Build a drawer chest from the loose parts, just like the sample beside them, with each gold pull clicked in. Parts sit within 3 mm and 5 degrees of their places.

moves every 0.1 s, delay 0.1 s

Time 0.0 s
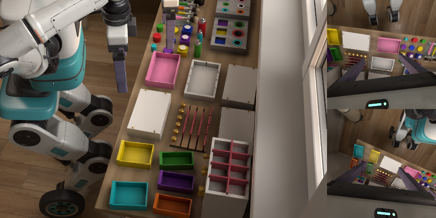C550 R474692444500600500491500600128e413644406 L505714512500600500491500600128e470660577

hold
R500498500 L500498500
R500492500e500492500 L500492500e500492500
R500485500e500484500 L500484500e500484500
R500478500e500479500 L500478500e500479500
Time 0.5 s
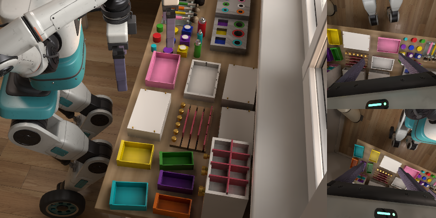C550 R475688444500600500491500600128e413641406 L505711512500600500491500600128e470656577

R500474500e500477501 L500474500e499477499
R500475500e500477501 L500475500e499477499
R500479500e500479500 L500479500e500479500
R500480500e500480500 L500480500e500480500
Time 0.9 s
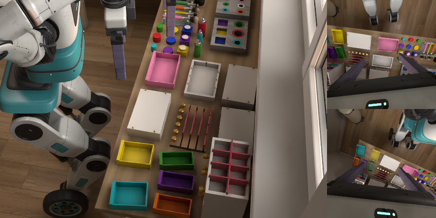C550 R474678444500600500491500600128e413631406 L505700512500600500491500600128e470647577

R500481500e500480500 L500481500e500480500
R500479500e500480500 L500479500e500480500
R500479500e500480500 L500480500e500480500
R500481500e500480500 L500481500e500480500
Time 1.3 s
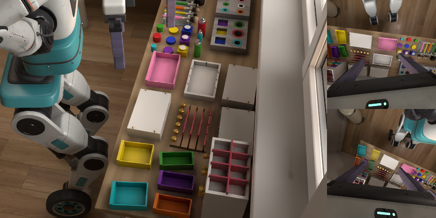C550 R474669444500600500491500600128e413622406 L505691512500600500491500600128e470638577

R500485500e500481498 L500485500e501481501
R500491500e500486498 L500491500e502486502
L500497500
hold
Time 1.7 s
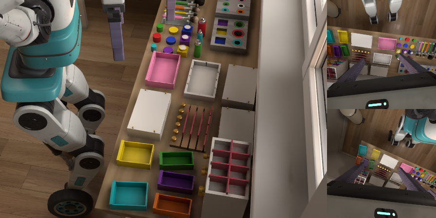C550 R474664444500600500491500600128e413616406 L505687512500600500491500600128e470632577

hold
hold
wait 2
R501500498500502500500
R502502494501505499500
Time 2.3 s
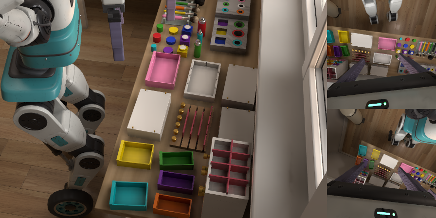C550 R474664444500600500492500600128e413616406 L505687512500600500491500600128e470632577

R503504489502509499500
R503507484503513499500
R505509481503516498500
R505512478504519498500
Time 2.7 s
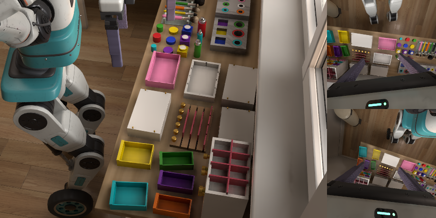C550 R476667439502600504507496600128e410621402 L505687512500600500491500600128e470632577

R506516475505522499500
R507521473505525500500e494524484
R507525474506526500500e495528483
R507530476506527501500e496531483
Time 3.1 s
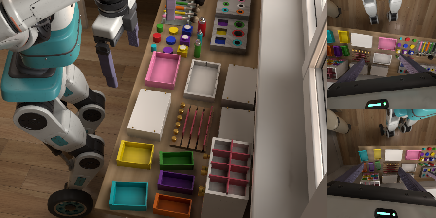C550 R479675428505599510541488590128e407632395 L505687512500600500491500600128e470632578

R508534478506528503500e500532484
R510539482507528504500e503534485
R511543487507527505500e506535487
R512545493505526506500e512535489
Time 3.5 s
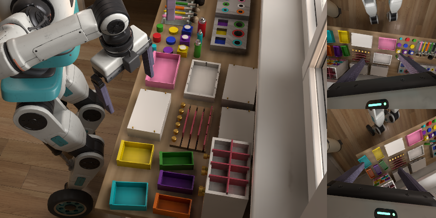C550 R483691419507598519575482564128e409647388 L505687512500600500491500600128e470632578

R513546499504525507500e515534491
R514547506503523508500e520534493
R515546511502521508500e523532495
R516544515501519507500e525529497
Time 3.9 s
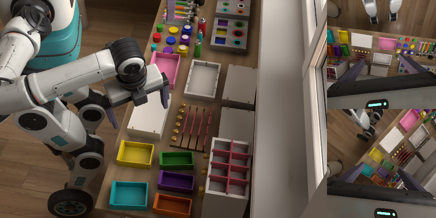C550 R489711420503597523594490532128e417662385 L505687512500600500491500600128e470632577

R517541519499518507500
R516537522497516507500
R515534522496514506500e529517505 Le500500501
R515530522495513504500e527510505
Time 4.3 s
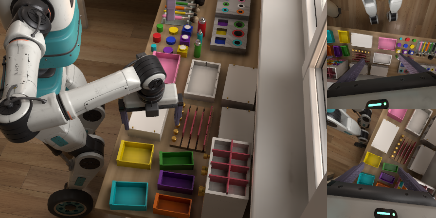C550 R496729429498598521600501507128e429672386 L505687512500600500491500600128e470632577

R516526522493512502500e529507507
R513524520493510502500e527507508
R512519517493508501500e524504508
R511515514494507500500e522500508
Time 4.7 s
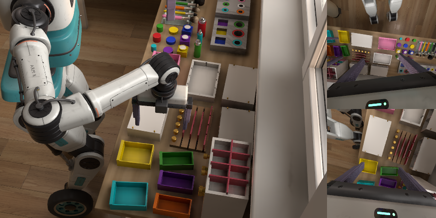C550 R502740438497599512599504490128e442675390 L505687512500600500491500600128e470632577

R510511512494506499500e519500508
R508509509494505499500e516499507
R506507507495504499500e513498506
R505504505497503498500e508498504
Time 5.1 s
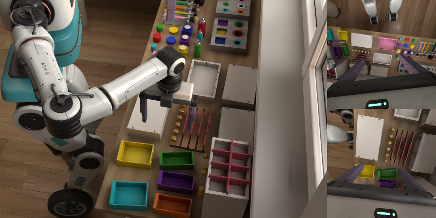C550 R506744443498600503598502481128e449674393 L505687512500600500491500600128e470632577

R503503503498502499500e504500502
Re502500501
R501501500
R501500500
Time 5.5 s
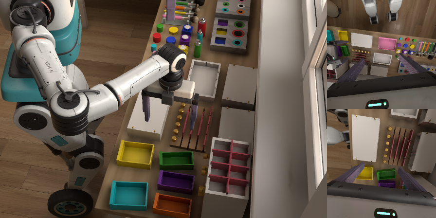C550 R507745444500600500598500478128e451674394 L505687512500600500491500600128e470632577

hold
hold
R501504500 L499505502500497500500
R503510500500500500460 L497513504500493500460
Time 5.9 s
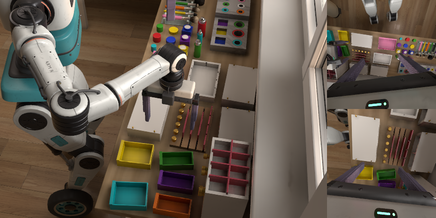C550 R507746444500600500598500478128e451674394 L505687512500600500489500599128e470632578

R506520500500500500460 L494530509500485500460
R508527499500500499460 L491545514500476500460
R507523500 L490556518500470500500
R504514500 L488561519500467500500e504513524
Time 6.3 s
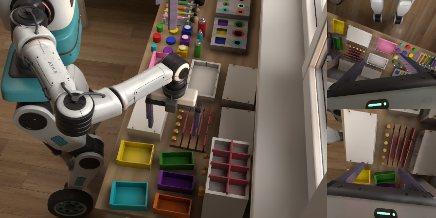C550 R510756444500600500598500478128e453677396 L502705518501600500458500591107e473637587

R502506500 L487563520500466500460e503513521
R500502500500500500460 L486564520499465501460e504515518
R500500500500500500460 L487564520499465501460
R500500500500500500460 L487562520500466500460
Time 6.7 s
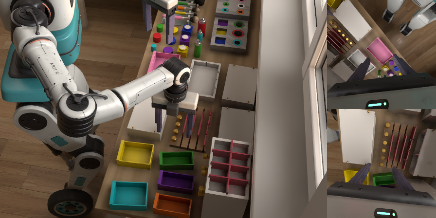C550 R511757444500600500598500478062e453678396 L496734527500600500418500557088e474643595

R500500500500500500462 L488558518500468500500
L490551516500472500460
R500500500 L493534511500481500477
L496518506500490500500
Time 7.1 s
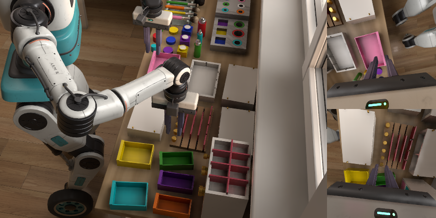C550 R511757444500600500598500478024e453678396 L491755533500600500402500521024e476651597

L498507502500496500500
hold
hold
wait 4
R500502500 L501502500
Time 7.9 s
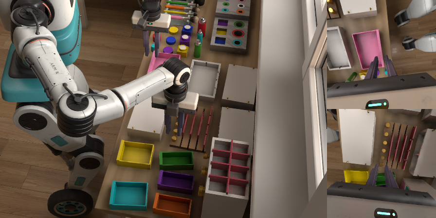C550 R511757444500600500598500478024e453678396 L491757534500600500402500517024e476652597

R500504500 L501505500
R501509500 L500511500500499500500
R501513501 L500517500e502505495
R500515501 L500520500e503508493
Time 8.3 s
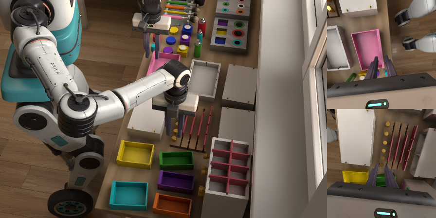C550 R511761444500600500598500478024e454679397 L491762534500600500401500516024e477654596

R500515500 L500519500
R500513500 L500518500
R500510500 L500515500
R500507500 L500510500
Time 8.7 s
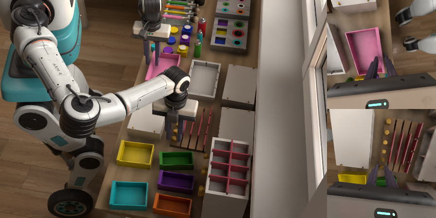C550 R511766444500600500598500478024e454681397 L491769534500600500401500517024e478658594

L500505500
R500501500
hold
L500500500500500500475
hold
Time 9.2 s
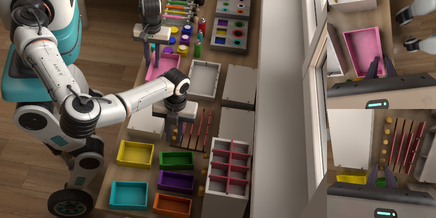C550 R511767444500600500598500478024e454681397 L491771534500600500401500517024e479659594

hold
hold
R500500500500500500476
hold
hold
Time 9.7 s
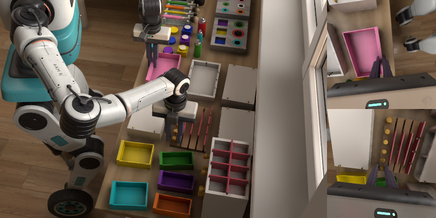C550 R511767444500600500598500478023e454681397 L491771534500600500401500517008e479659594

hold
hold
hold
R500497500 L500496501
R500494500 L500491501
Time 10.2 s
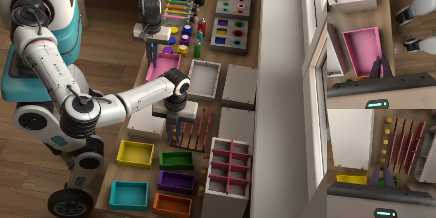C550 R511767444500600500598500478015e454681397 L491770534500600500401500517008e478659594

R501486501500501500500 L500480500
R500480502501502500500 L500469499
R499477509504507499500 L500460499
R498476516508513497500 L499457500500499500500
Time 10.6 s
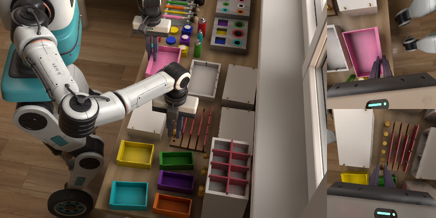C550 R511759446501600503596499473015e453679396 L491758534500600500401500516008e477652597

R496478525512520496500e486491491 L500459500499497500500
R496480530516524497500 L500463498498494501500
R496480533518525498500 L500470496496486503500
R496480533518525499500 L502476494494478505500e494492510
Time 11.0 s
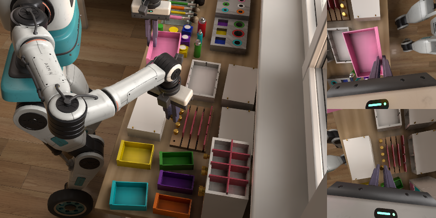C550 R509750458510597522582505443015e447676392 L491742533499600496400499505008e473644602

R495479533519525500500 L503481493493475506500e494493510
R495479533520525502500 L503483492493474506500
R495478534521524504500 L504485491494472507500
R495478534522524505500 L506486489494472508500
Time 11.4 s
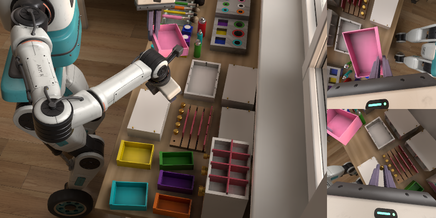C550 R507741472520588544556527421015e440675390 L492734530493599485407488466008e471642606

R495478533522523506500 L507487488494473509500
R496477532523521507500 L507488488494474510500
R496477533523520508500 L509489489494474511500
R495477532523519509500 L511490489495474511500
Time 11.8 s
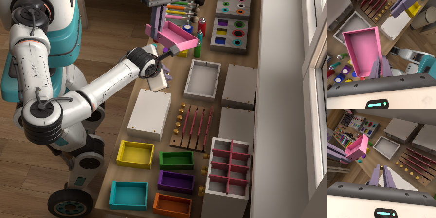C550 R505731487529572563524558422015e436675388 L496729524487595472431471434008e471643608

R494477532524517511500 L511491490496476511500
R495477531524516511500 L510493492497479510500
R496479531524514512500 L507495495498486507500
R497482530522512511500 L504497497499492504500
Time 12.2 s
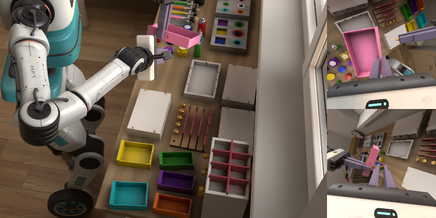C550 R502721501535552577495584446015e435675388 L500725521483591462459459419008e472645608

R500490527516509508500
R503497524510505505500e519508508
R504501517505502503500e517505507
R504502508
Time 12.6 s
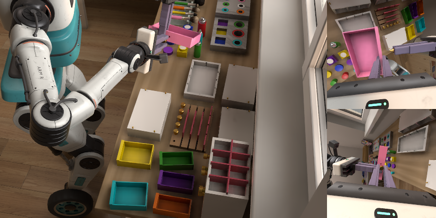C550 R503718511538542582483591462015e441678390 L500725521483591462462458418008e472645607

hold
R500501500
hold
hold
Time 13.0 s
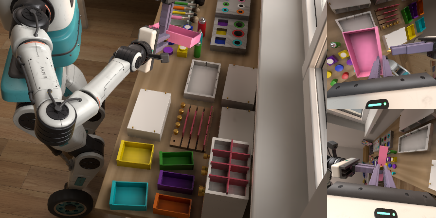C550 R503719511538542582483591462015e442679390 L500725521483591462462458418008e472645607

B499500499
B492500495
B479500487
L498498499500500500500 B464501478
B451501471
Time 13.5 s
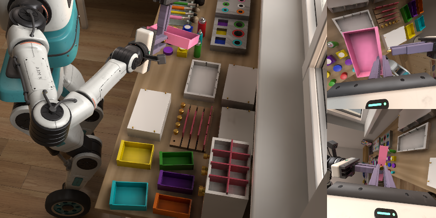C550 R498719508540542581481591462015e429679388 L495725518481591462460458419008e466645604

B444502467
B442502465
L501500500 B446502467
B453501471
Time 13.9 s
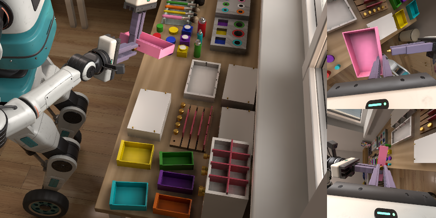C550 R471719497548542577478591464015e390679385 L469725506478591464452458423008e450645595

B464501478
B478500486
R502501501 L501501501 B494500493
L502501501 B510500488
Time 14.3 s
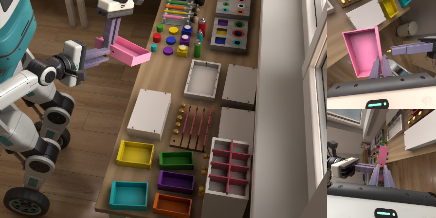C550 R455718491553542574476591466015e373679384 L454725501476591466447458426008e443645592

B523500473
R501501499 L501500499 B534499456
L500500498 B543498443
B548497436
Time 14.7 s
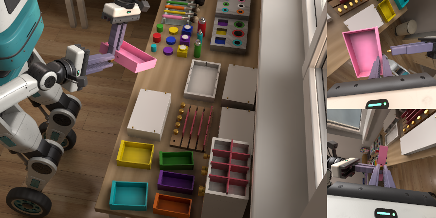C550 R463719480560542568473591468015e370679381 L463725490473591468440458432008e464645578

B548497435
B545497438
R499499500 B539498447
B530498460
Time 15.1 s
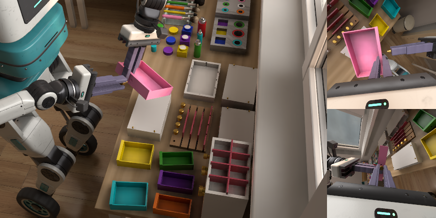C550 R474719455572542556467591474015e363679376 L475725465467591474428458444008e492645552

B517499476
hold
R499499502 L499499502
hold
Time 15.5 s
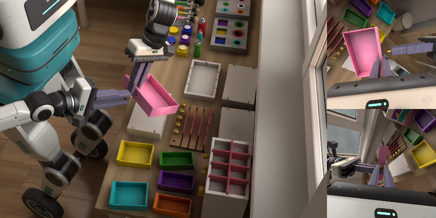C550 R476719447575542551465591476015e361679375 L478725457465591476425458449008e498645546

L501500500
hold
hold
hold
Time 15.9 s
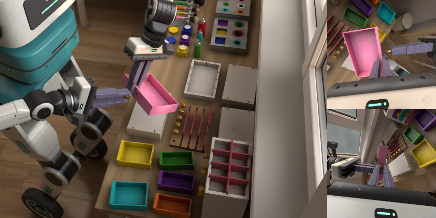C550 R476719448575542551465591476015e361679375 L478725457466591476425458449008e498645546

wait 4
R501501501
R503501502
R505502504
R507503505
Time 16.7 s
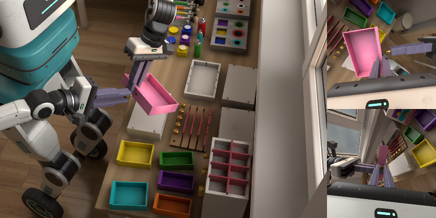C550 R477719448575542551465591476015e363680375 L478725457466591476425458449008e498645546

R507504505
R506504505
R506503504
R506503503
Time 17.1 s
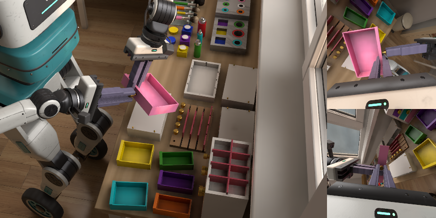C550 R479721451575542551465591476015e367683375 L478725457466591476425458449008e498645546

R506503504
R506503504
R506503504500499500500
R506503504
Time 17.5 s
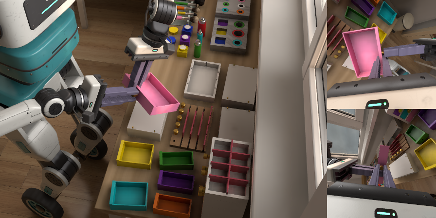C550 R481722452575542551465591476015e370684375 L479726458466591477425459448008e498645547

hold
R503502503
R501501501
R498500500
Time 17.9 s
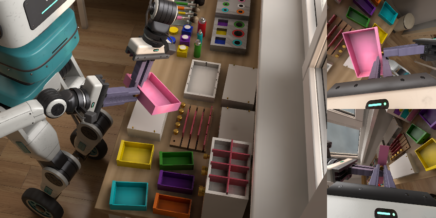C550 R482722452574542552466591476015e370684375 L479726458467591477426459447008e498645547

R497498498
R496498498
R496498498
hold
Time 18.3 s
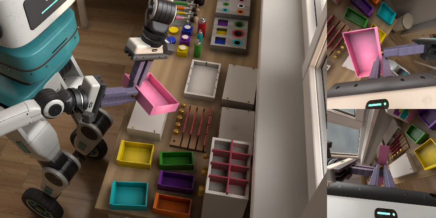C550 R480721451574542552465591475015e368683375 L478725457466591476425458448008e498645546

R499499499500500500500
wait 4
R499499500500500500510
hold
hold
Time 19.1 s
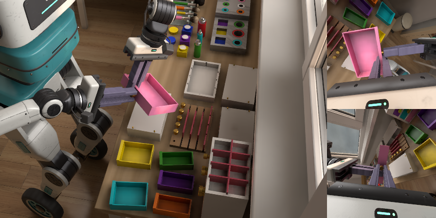C550 R480721451574543551465590475015e368683375 L478725457465591476425458449008e498645546

hold
hold
hold
R499500499
R497499498
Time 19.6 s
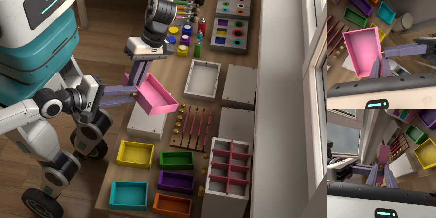C550 R480721451574543551465590476025e367683375 L478725457465591476425458449008e498645546

R494496496 L498501502500501499500
R490493492499500500500 L495503504500503498500
R494496489495499500496 L488507510500507495500
R506504487489499499500 L478514518500512491500
